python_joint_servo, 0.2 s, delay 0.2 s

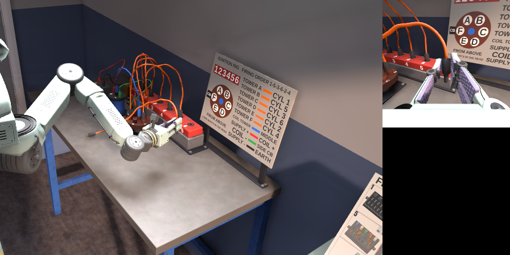R joints -52 110 106 132 -11 -99 62, 800 39 161, 91 41 -2, 42 -91 5, 18. Torso joints 603. Base. Camera 126 -1114 909, 47 73 -50, 86 -51 7
arm.servo_j([-0.904, 1.912, 1.847, 2.300, -0.184, -1.731, 1.086])
arm.gripper.move(0.018)
torso.move(0.603)
base.move(0.000, 0.000, 0.000)

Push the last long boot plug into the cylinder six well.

arm.servo_j([-0.883, 1.885, 1.918, 2.037, -0.101, -1.536, 1.122])
arm.gripper.move(0.000)
